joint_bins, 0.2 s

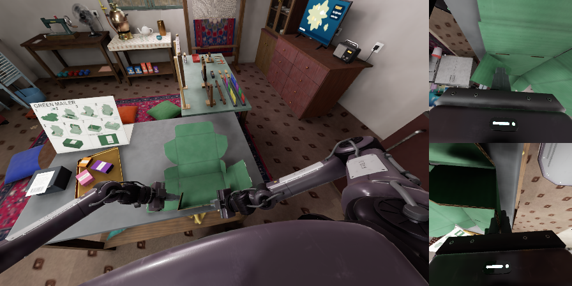R joints 55 53 -121 117 5 -31 21, 314 -59 816, 35 48 -80, -93 8 -36, 3. L joints 38 54 -76 94 -43 14 21, 375 102 833, -6 -74 -67, 100 -8 0, 0. Torso joints 813. Base. Head -15 52. Camera 120 -7 1522, 60 -17 -78, -26 -97 1

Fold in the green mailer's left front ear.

128 128 128 128 128 128 128 0 138 130 130 107 116 147 117 0 128 128 128 128 128 128
